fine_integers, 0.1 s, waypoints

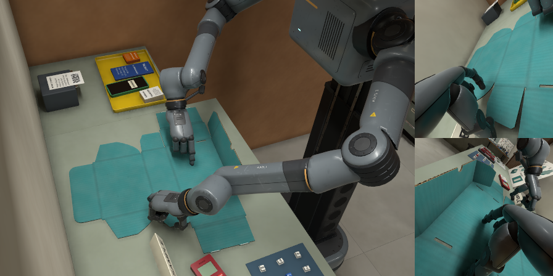R 473 -72 15, 1 2 -100, 20 98 2, 68, tips 17 -13 121, 28 100 125, 6 43 75, -13 40 67. L 624 152 23, 15 -3 -99, -62 77 -12, 37, tips 16 -9 114, 27 -82 114, 6 -44 75, -13 -40 67. Base. Camera 837 774 979, -33 -63 -70, -91 42 5
47296,-7158,1543,3092,31200,343,6760,1716,-1263,12113,2840,9955,12505,560,4338,7548,-1308,4001,6694,62352,15198,2328,-10058,28389,-1228,3722,1593,-913,11372,2703,-8180,11444,560,-4391,7479,-1311,-4023,6650,0,0,0

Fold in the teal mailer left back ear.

47029,-7482,-103,3378,31225,-43,5339,1928,-776,12214,2783,8963,12676,560,4268,7597,-1289,4023,6759,62137,13380,4656,-10132,28438,-1245,2219,2184,-1413,11173,2748,-8194,11448,560,-4390,7531,-1315,-4023,6661,15,2,0
